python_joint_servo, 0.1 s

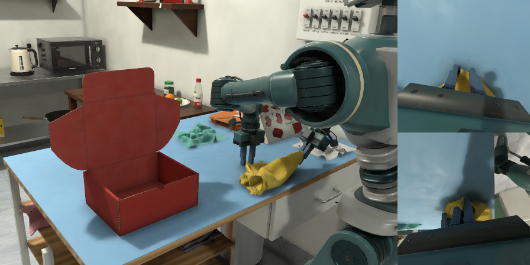R joints 77 67 -121 119 -91 21 -38, 340 -177 37, 14 60 -79, -98 22 0, 3. L joints 75 -2 -106 62 83 -70 59, 476 -51 16, 1 1 -100, -14 -99 -1, 27. Torso joints 439. Base. Camera -373 894 570, 72 -60 -33, -63 -78 3
right.servo_j([1.352, 1.177, -2.117, 2.071, -1.595, 0.370, -0.669])
right.gripper.move(0.003)
left.servo_j([1.311, -0.036, -1.845, 1.082, 1.447, -1.226, 1.037])
left.gripper.move(0.027)
torso.move(0.439)
base.move(0.000, 0.000, 0.000)

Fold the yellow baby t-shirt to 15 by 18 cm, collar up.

right.gripper.move(0.000)
left.gripper.move(0.000)
